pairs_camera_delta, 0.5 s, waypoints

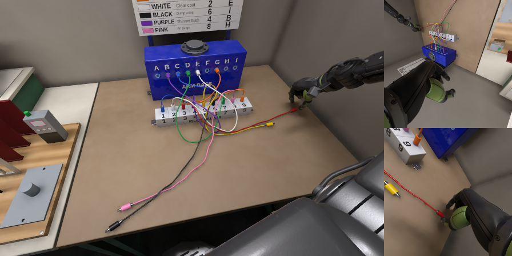R 417 -98 689, 19 59 79, -42 -67 61, 14, tips 15 26 125, 15 68 125, 6 44 74, -10 41 66, -21 40 59. L -418 -286 280, -37 -15 92, -84 -37 -40, 14, tips 15 -26 124, 15 -68 126, 6 -43 74, -10 -40 66, -21 -39 60. Base. Head -26 49. Camera 505, 0 -66 -75

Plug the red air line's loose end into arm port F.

R: position x=-4 y=+18 z=+21 rotation rx=+14.2 ry=+22.6 rz=-20.4 grip=-1 thumb thumb_x=+0 thumb_y=+0 thumb_z=+0 index index_x=+0 index_y=+0 index_z=+1 middle middle_x=+0 middle_y=-1 middle_z=+0 ring ring_x=+0 ring_y=+0 ring_z=+0 little little_x=+0 little_y=+0 little_z=+0 | L: position x=+0 y=+0 z=+0 grip=-1 thumb thumb_x=+1 thumb_y=+1 thumb_z=+0 index index_x=+0 index_y=+0 index_z=+0 middle middle_x=+0 middle_y=+0 middle_z=+0 ring ring_x=+0 ring_y=+0 ring_z=+0 little little_x=+0 little_y=+0 little_z=+0 | base forward=+0 left=+0 turn_left=+0.0 | head pan=+0.1 tilt=+0.0
